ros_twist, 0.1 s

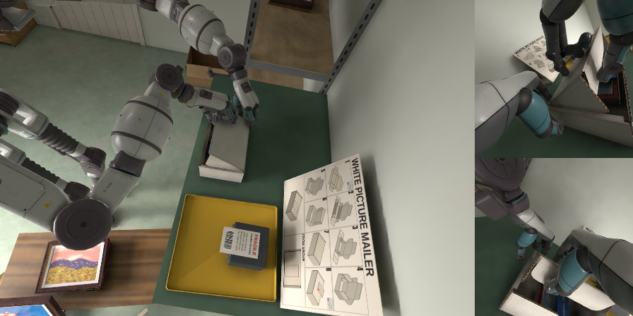R 733 124 976, 37 0 -93, 93 2 37, 31, tips 22 23 154, 22 94 155, 9 54 94. L 817 186 916, 18 -21 -96, -64 72 -27, 31, tips 21 -23 153, 21 -94 155, 9 -54 93. Base. Camera 776 -448 1692, 3 51 -86, 98 14 12

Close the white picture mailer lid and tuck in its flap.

right_twist: {linear: {x: -0.029, y: 0.000, z: -0.045}, angular: {x: 0.02, y: 0.32, z: -0.04}}
right_gripper: {position: 0.016}
right_thumb: {thumb_x: 0.000, thumb_y: 0.000, thumb_z: 0.000}
right_index: {index_x: 0.002, index_y: -0.010, index_z: 0.000}
right_middle: {middle_x: -0.008, middle_y: 0.000, middle_z: -0.010}
left_twist: {linear: {x: 0.000, y: 0.000, z: 0.000}, angular: {x: 0.00, y: 0.00, z: 0.00}}
left_gripper: {position: 0.028}
left_thumb: {thumb_x: 0.000, thumb_y: 0.000, thumb_z: 0.000}
left_index: {index_x: 0.003, index_y: 0.013, index_z: 0.001}
left_middle: {middle_x: 0.000, middle_y: 0.000, middle_z: 0.000}
cmd_vel: {linear: {x: 0.000, y: 0.000}, angular: {z: 0.00}}
